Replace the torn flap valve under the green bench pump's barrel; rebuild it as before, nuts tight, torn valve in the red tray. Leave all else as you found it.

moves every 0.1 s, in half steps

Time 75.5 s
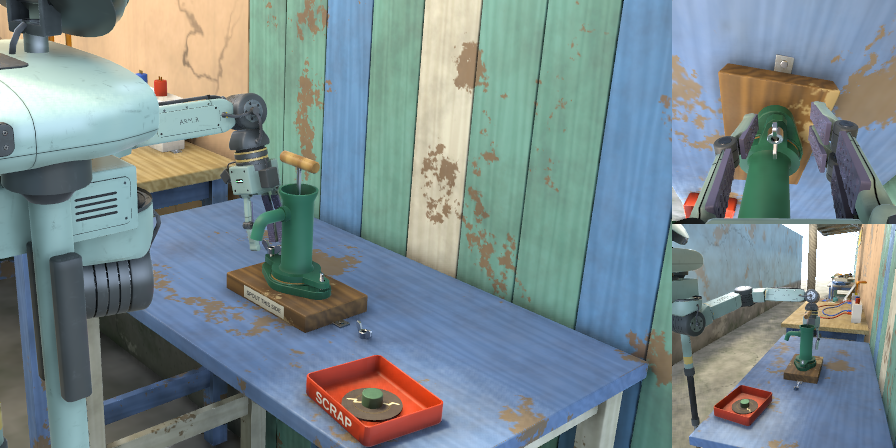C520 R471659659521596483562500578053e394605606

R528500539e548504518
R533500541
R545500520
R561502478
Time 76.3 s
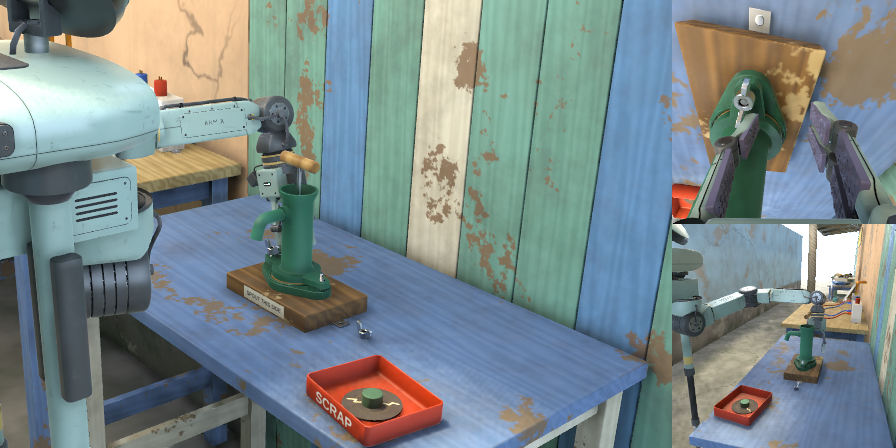C520 R483660655521596484562500578052e400604608

R441500486e446498479
R433500535e470506488
R458502569e518512510
R512502579e567514527
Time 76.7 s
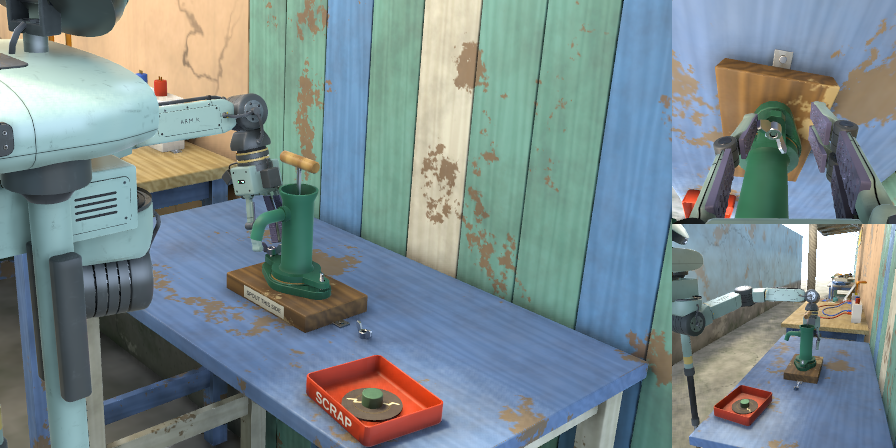C520 R472660660522596483562500578053e395605606

R556502548500500500500e576510527
R575502493e548498514
R556500450e504492500
R524498439e473490490
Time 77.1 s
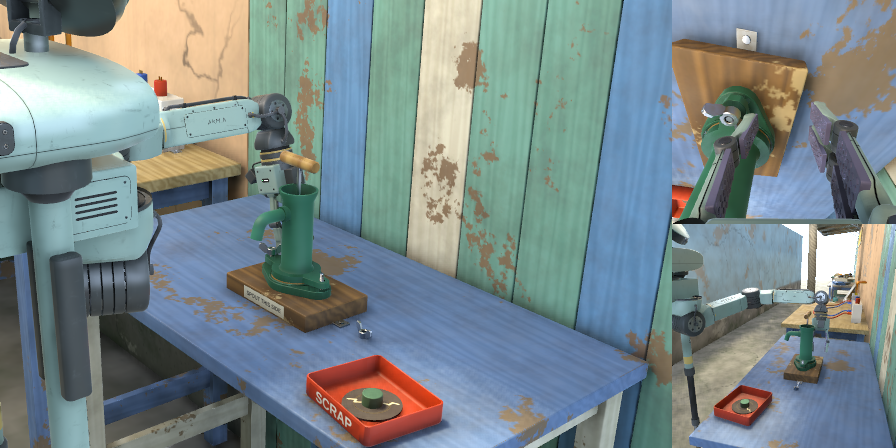C520 R484660661521596483562500578053e405605610

R486500445e450490483
R458500457e441492479
R440500485e447500481
R434500534e474508492
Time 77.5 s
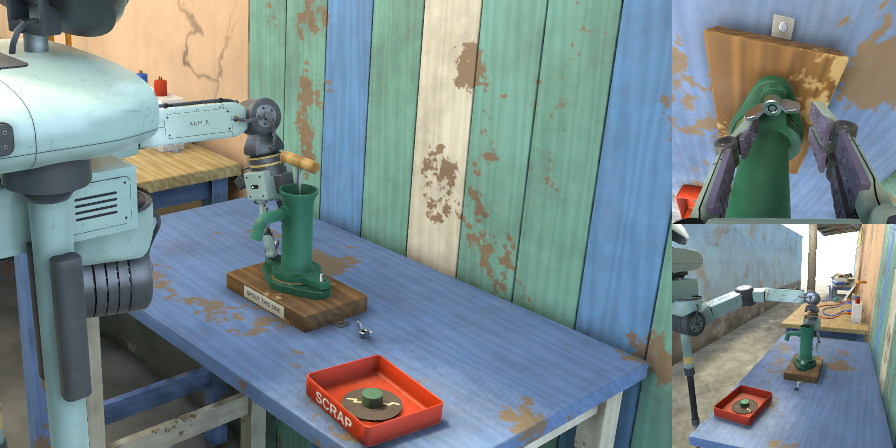C520 R478660652522596484562499578053e394604605

R459502568e518512510
R511504582e567514527
R556502548e579508527
R573502489e545500513
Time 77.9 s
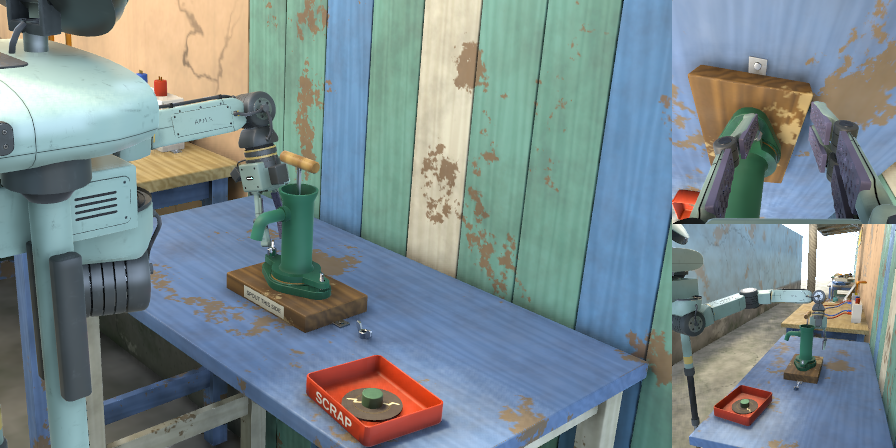C520 R478660666522596482562500579053e404606609

R556500450e504492500
R524498439e473488490
R489500446e453490484
R460500456e441494479
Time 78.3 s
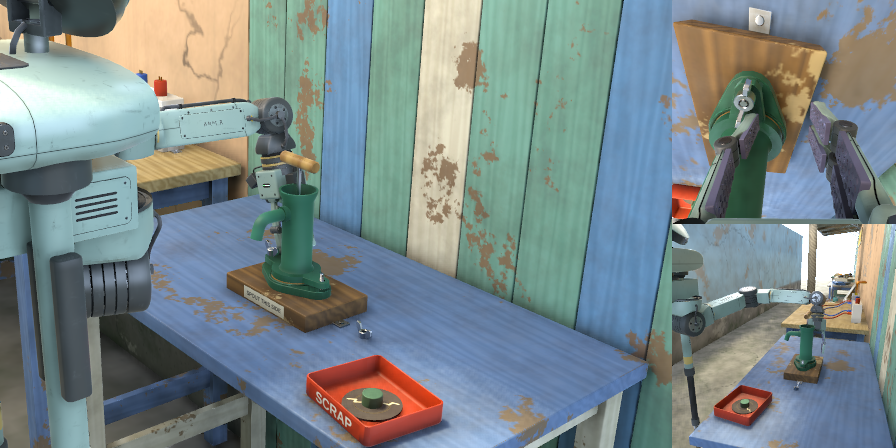C520 R484660655521596484562499578052e400604608

R441500486e447500481
R433500535e473504490
R462502569
R512502579
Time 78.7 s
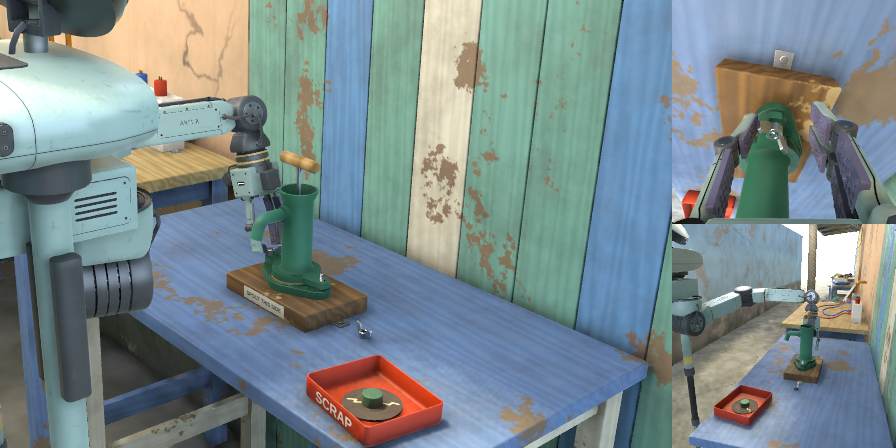C520 R472660659522596483562500579053e395605606

R556502548
R574502491e548496514
R557500452e507488500
R524498439e473488490
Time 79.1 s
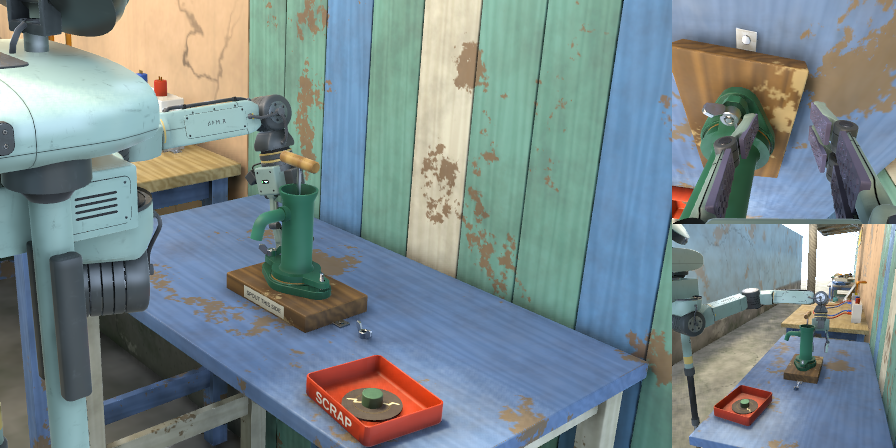C520 R484661661521596483562500578053e405606610

R486500445e450492483
R460500456e441494479
R444500484e449498481
R437498528e470504488
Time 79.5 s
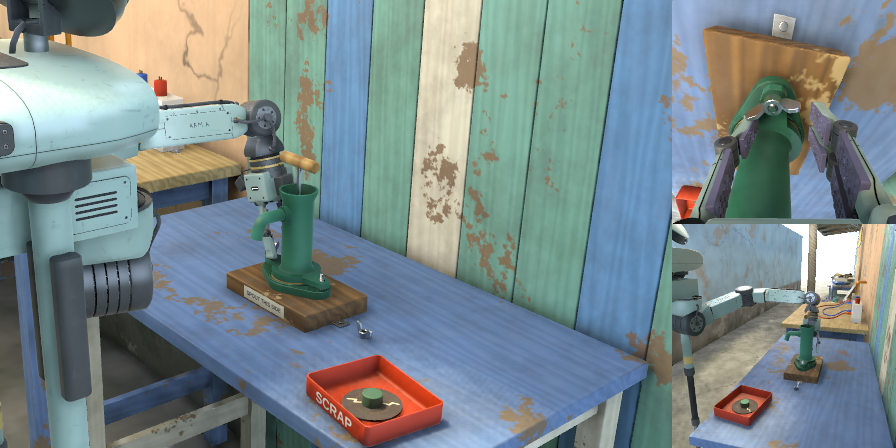C520 R478660652522596484562499578053e394604605

R454500551e501506502
R486500550
R509500534
hold
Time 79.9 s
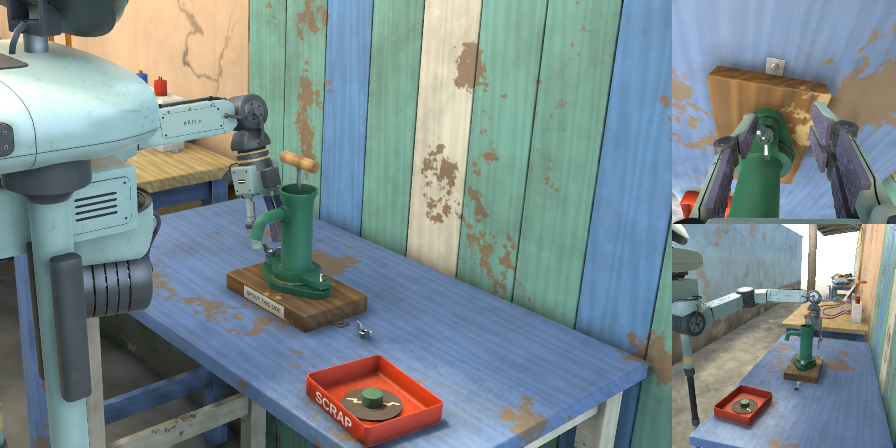C520 R472660661522596482562500578053e397606607

hold
hold
R497494499
R489488497
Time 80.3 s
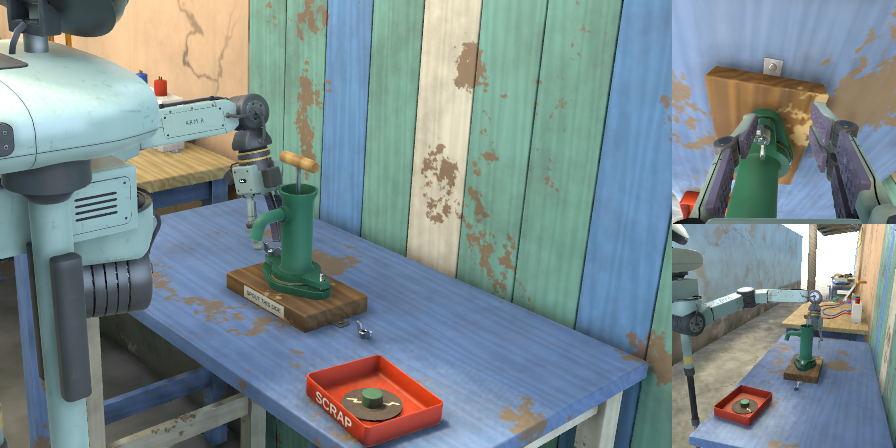C520 R472660662521596483562500578053e397605607

R481472495
R474456495500498500500
R463448492501490502500e472466480
R456454484503480505485
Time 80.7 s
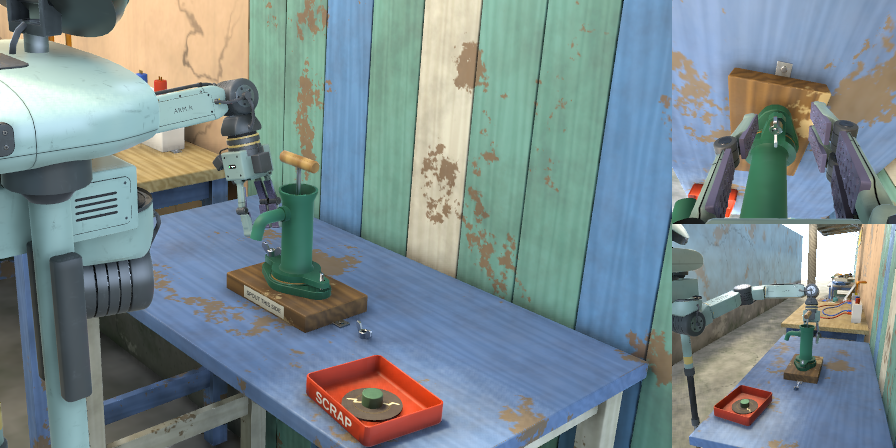C520 R467652660522596484559500580053e392601604

R446474467503464510500
R442496449503448510500e423460441
R441510433502438508500e412474431
R445516419500436504500e411494429
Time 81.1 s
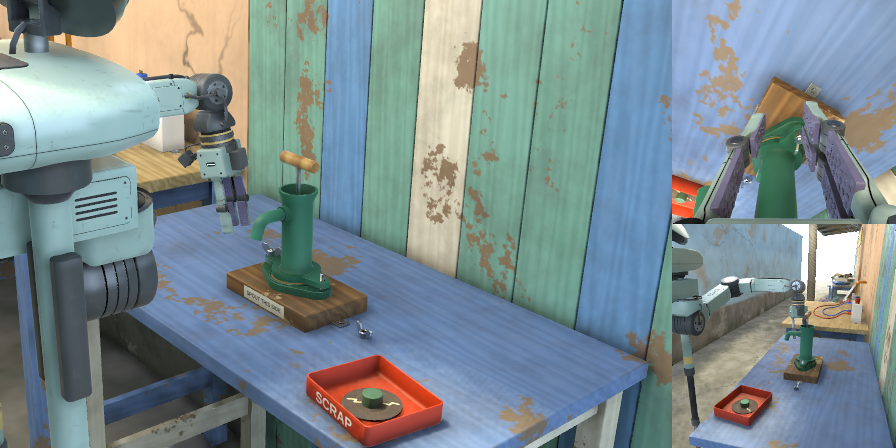C520 R454649650519598495526500596038e376593592

R457518412498436501500e420506431
R469518409500436500500e431510434
R491518407500436500500e453498444
R513518404497438499500e470498462
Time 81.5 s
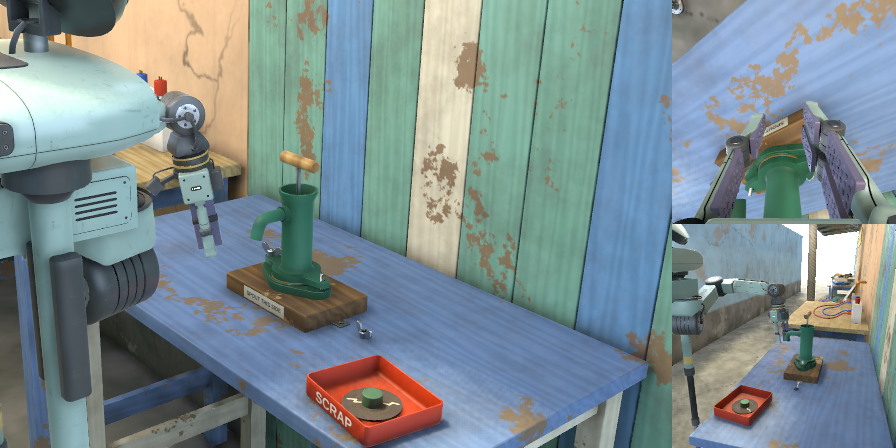C520 R447653630518598506477498597038e360594577

R527516405497440499500e484494477
R538514408497438499500e499498498
R554510419497438499500e522504529
R571508432497436499500e548500557
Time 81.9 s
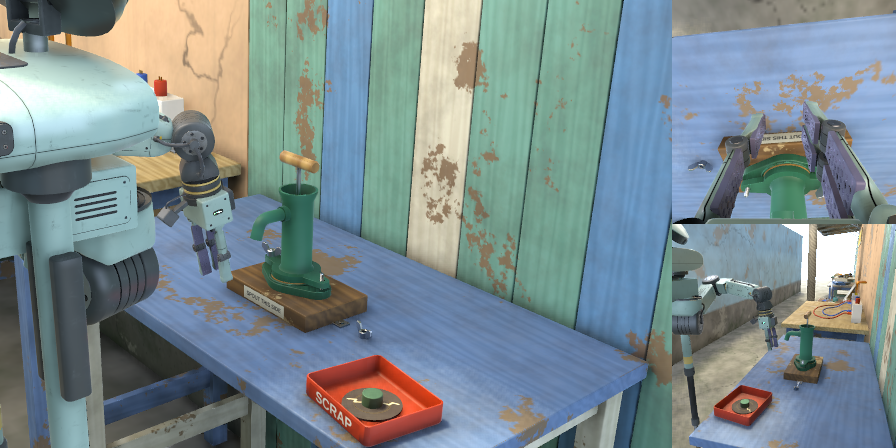C520 R456656610514598513436499577038e360593576

R584504445499436498500e576502581
R591500457499438498500e597510593
R594496474499438498500e615510592
R597490491499434498500e629498579
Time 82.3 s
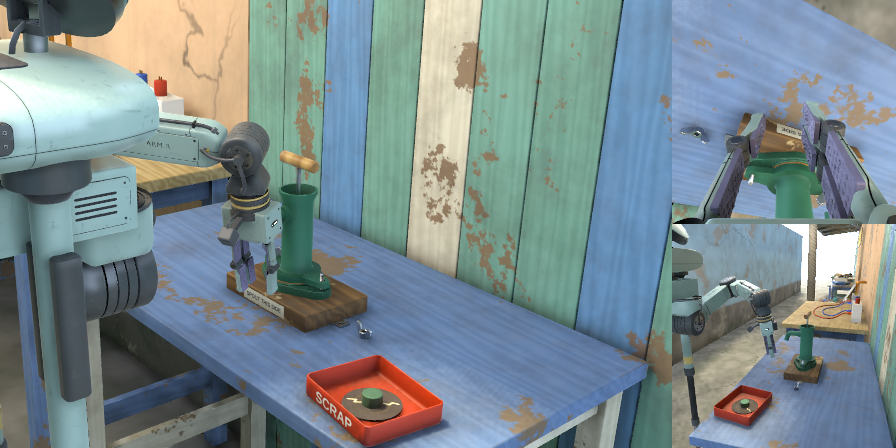C520 R475656600507598518408500539038e380594595

R598484512499434498500e627498564
R594482525500436500500e621504551
R593492524500440500500e619496536
R597504514499442498500e618488523
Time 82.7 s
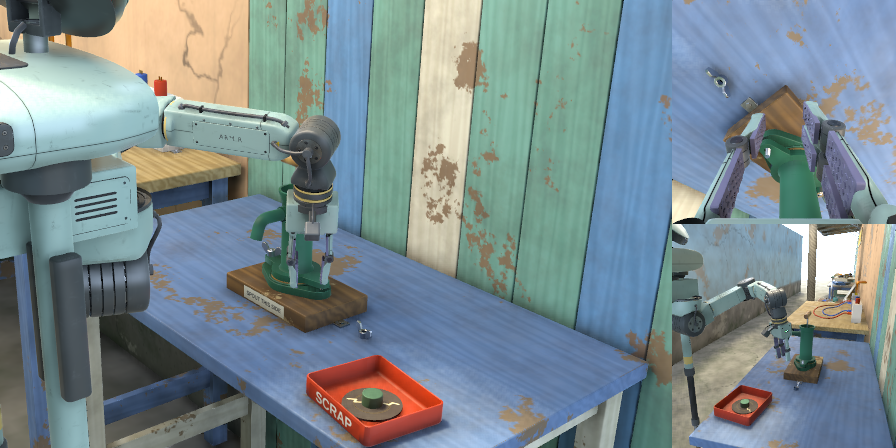C520 R496654604498598519400499491038e409593607

R593520500501448497500e612492512
R588534492502456499500
R571548490502466499500
R550554491501476497500
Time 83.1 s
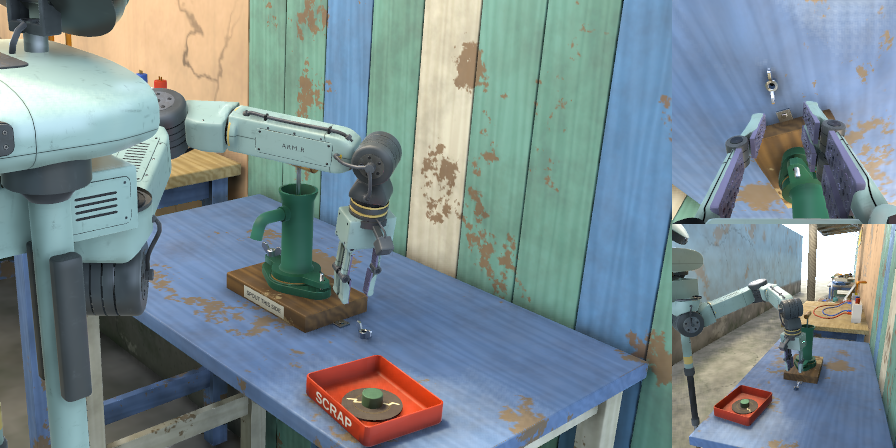C520 R515661603491598517409499458038e432594609

R525544495501488497500
R507530500
R500516500
hold
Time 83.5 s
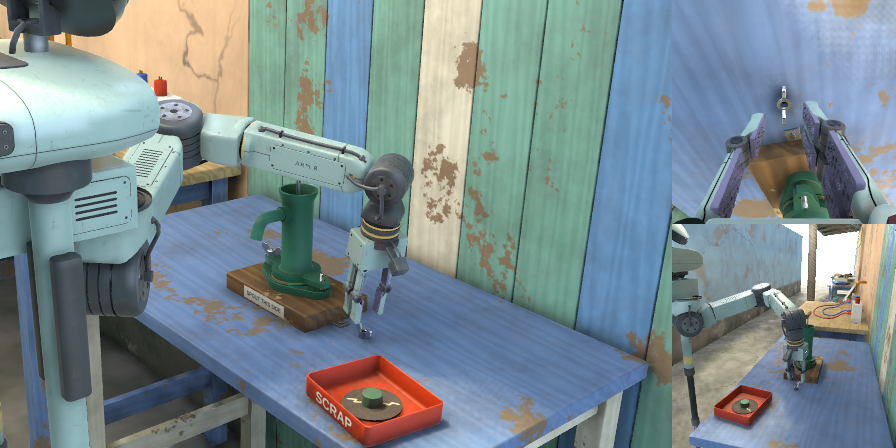C520 R519668602491598517412500453038e436598610

hold
hold
R500510500500500500496
R500520500e503504501
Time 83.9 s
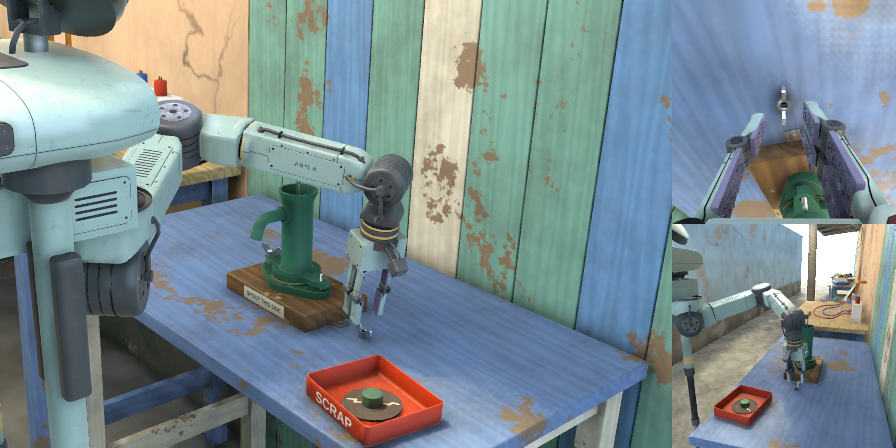C520 R518668602491598517411500453038e436598610

R500532500e501506502
R498538501
R500536500
R501524502
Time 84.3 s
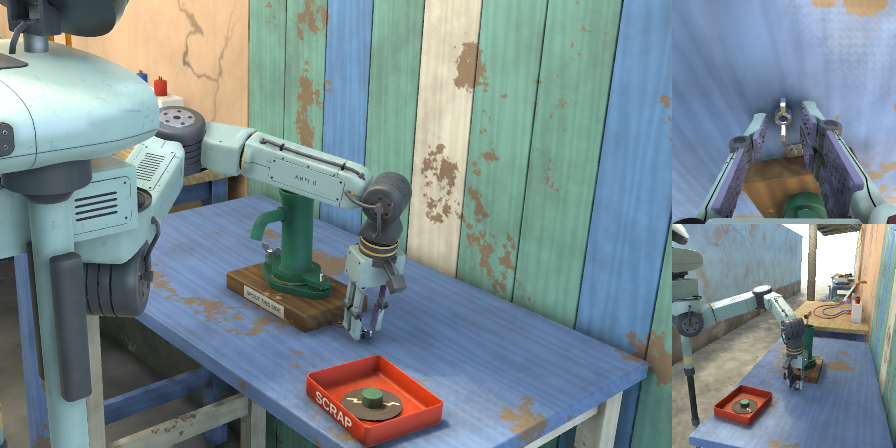C520 R518676602491598517411500454034e437601611

R500512500
hold
R500502500500500500466
hold
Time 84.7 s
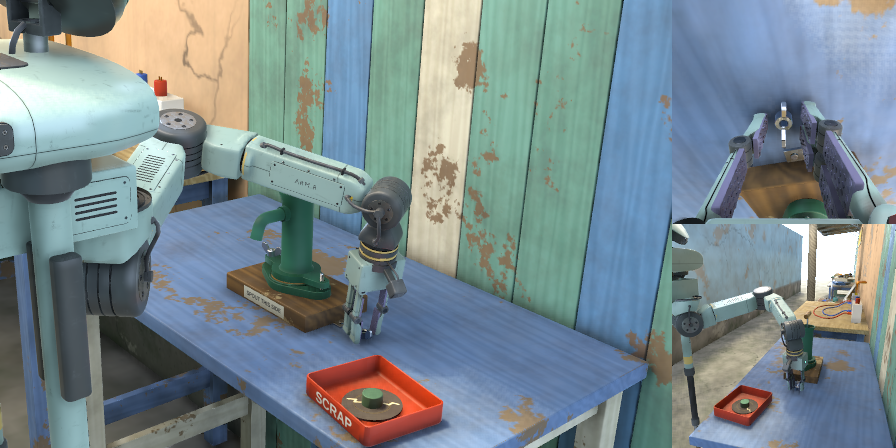C520 R518677603491598517411500454034e437602611

hold
hold
hold
hold
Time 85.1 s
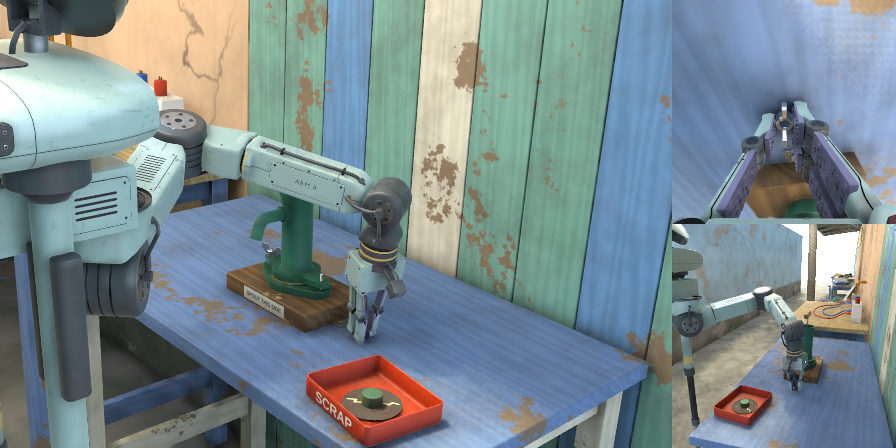C520 R518677603491598517411500454016e437602611

hold
hold
hold
hold
